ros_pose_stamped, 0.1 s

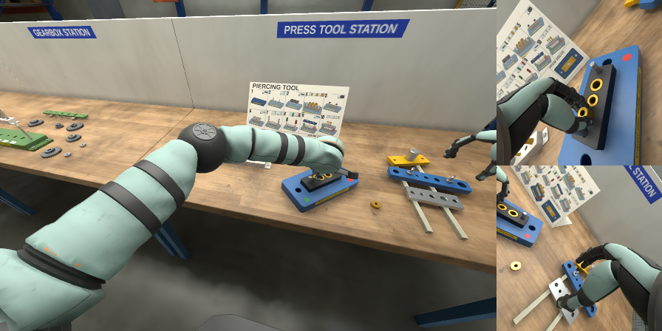R 562 -403 221, 0 1 -100, 97 26 0, 64, tips 13 1 104, 20 78 105, 6 78 105. L 597 -96 73, 2 -2 -100, -100 5 -2, 13, tips 13 -25 104, 21 -50 106, 5 -52 105. Base. Camera 142 19 518, 71 20 -68, 24 -97 -3
right_pose: {position: {x: 0.5617, y: -0.4028, z: 0.2211}, orientation: {x: -0.609, y: -0.793, z: -0.001, w: 0.003}}
right_gripper: {position: 0.0642}
right_thumb: {thumb_x: 0.0131, thumb_y: 0.0012, thumb_z: 0.1043}
right_index: {index_x: 0.0203, index_y: 0.0778, index_z: 0.1054}
right_middle: {middle_x: 0.0058, middle_y: 0.0782, middle_z: 0.1053}
left_pose: {position: {x: 0.5971, y: -0.0959, z: 0.0729}, orientation: {x: 0.689, y: -0.725, z: 0.014, w: 0.001}}
left_gripper: {position: 0.0126}
left_thumb: {thumb_x: 0.0127, thumb_y: -0.0253, thumb_z: 0.1044}
left_index: {index_x: 0.0206, index_y: -0.0495, index_z: 0.1057}
left_middle: {middle_x: 0.0054, middle_y: -0.0516, middle_z: 0.1052}
base: {forward: 0.0000, left: 0.0000, turn_left: 0.000}

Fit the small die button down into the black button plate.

right_pose: {position: {x: 0.5621, y: -0.4030, z: 0.2209}, orientation: {x: -0.609, y: -0.793, z: -0.002, w: 0.003}}
right_gripper: {position: 0.0644}
right_thumb: {thumb_x: 0.0130, thumb_y: 0.0012, thumb_z: 0.1042}
right_index: {index_x: 0.0203, index_y: 0.0776, index_z: 0.1054}
right_middle: {middle_x: 0.0058, middle_y: 0.0780, middle_z: 0.1053}
left_pose: {position: {x: 0.5969, y: -0.0960, z: 0.0715}, orientation: {x: 0.689, y: -0.725, z: 0.014, w: 0.001}}
left_gripper: {position: 0.0001}
left_thumb: {thumb_x: 0.0145, thumb_y: -0.0354, thumb_z: 0.1019}
left_index: {index_x: 0.0192, index_y: -0.0432, index_z: 0.1039}
left_middle: {middle_x: 0.0052, middle_y: -0.0468, middle_z: 0.1035}
base: {forward: 0.0000, left: -0.0001, turn_left: 0.001}
